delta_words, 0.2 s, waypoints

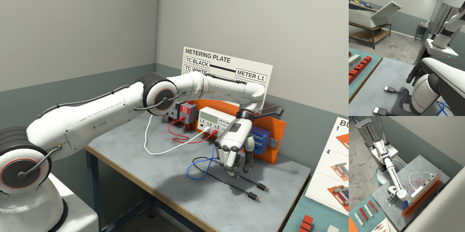R 274 533 705, 21 94 -26, -76 -1 -65, 10, tips 24 44 155, 25 90 157, 9 62 105, -14 57 94, -30 56 84. Base. Camera 596, 3 42 91, 100 -8 0

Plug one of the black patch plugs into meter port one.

R right 24 down 25 near 25 cw 3 tipright 1 close 1t500500500i500500500m500499500r500501499l500500500 B500500500
